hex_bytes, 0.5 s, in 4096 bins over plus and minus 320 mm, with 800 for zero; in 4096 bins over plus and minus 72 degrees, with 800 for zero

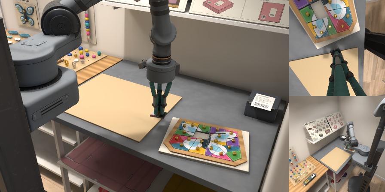R 63 578 885, 0 100 0, 1 0 -100, 11. Base. Camera 666, 1 50 86, 100 -1 0

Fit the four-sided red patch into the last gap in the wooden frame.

B159328287F1805849FFF800800800
